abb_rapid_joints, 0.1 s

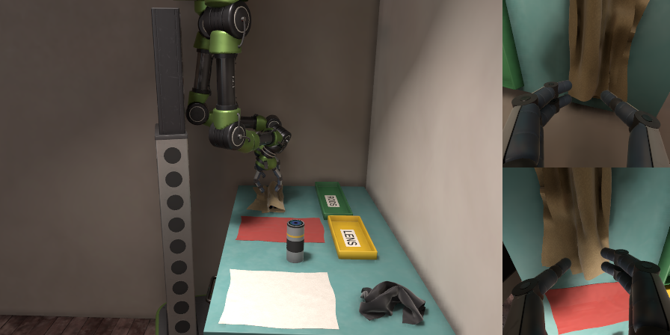R joints -42 -8 93 27 -104 58, 283 8 883, 13 -3 -99, 96 -23 14, 43, tips 0 -31 146, 12 29 147, -12 29 147. L joints -6 -17 104 -4 -112 -9, 329 195 891, 24 -6 -97, -94 25 -25, 42, tips 0 30 145, 12 -29 146, -12 -29 147. Torso joints 812. Base. Camera -136 -1674 1491, 19 94 -28, 98 -20 -1
T_ROB_R: MoveAbsJ [-42.4,-7.7,93.4,26.8,-103.6,58.0], vmax, fine, tool0;
T_ROB_R: g_MoveTo 43.2;
T_ROB_R: Set_thumb [0.0,-30.9,145.7];
T_ROB_R: Set_index [11.5,29.3,146.8];
T_ROB_R: Set_middle [-11.5,29.4,146.7];
T_ROB_L: MoveAbsJ [-6.5,-17.4,103.7,-3.9,-111.7,-8.9], vmax, fine, tool0;
T_ROB_L: g_MoveTo 41.6;
T_ROB_L: Set_thumb [0.0,30.0,145.3];
T_ROB_L: Set_index [11.5,-28.9,146.4];
T_ROB_L: Set_middle [-11.5,-28.5,146.6];
Set_torso [812.1];
Set_base [0.0,0.0,0.0];

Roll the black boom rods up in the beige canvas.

T_ROB_R: MoveAbsJ [-42.2,-8.0,93.6,26.8,-103.6,57.9], vmax, fine, tool0;
T_ROB_R: g_MoveTo 42.6;
T_ROB_R: Set_thumb [0.0,-29.6,145.2];
T_ROB_R: Set_index [11.5,28.5,146.4];
T_ROB_R: Set_middle [-11.5,28.5,146.2];
T_ROB_L: MoveAbsJ [-6.5,-17.3,103.6,-3.9,-111.8,-8.9], vmax, fine, tool0;
T_ROB_L: g_MoveTo 41.4;
T_ROB_L: Set_thumb [0.0,29.7,145.5];
T_ROB_L: Set_index [11.5,-29.1,146.3];
T_ROB_L: Set_middle [-11.5,-28.4,146.3];
Set_base [0.0,-0.2,0.0];
